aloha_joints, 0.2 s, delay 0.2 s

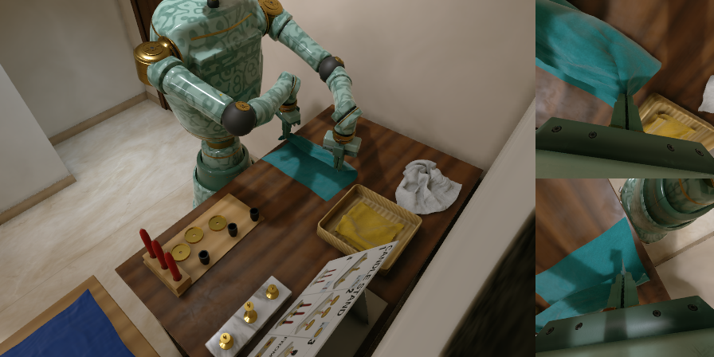R joints 85 -3 -102 103 105 -98 66, 307 81 101, -1 1 -100, -95 31 2, 2. L joints 70 12 -67 70 98 -118 19, 549 68 101, 0 0 -100, 95 30 0, 2. Torso joints 314. Base. Camera 943 -691 897, -48 50 -72, 74 67 -2
[1.222, 0.201, -1.161, 1.227, 1.711, -2.055, 0.329, 0.02, 1.479, -0.044, -1.778, 1.798, 1.832, -1.712, 1.148, 0.02, 0.314, 0.000, 0.000, 0.000]

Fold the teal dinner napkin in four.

[1.180, 0.098, -1.182, 1.110, 1.591, -1.952, 0.271, 0.03, 1.397, 0.045, -1.821, 1.855, 1.716, -1.687, 1.134, 0.02, 0.314, 0.000, 0.000, 0.000]
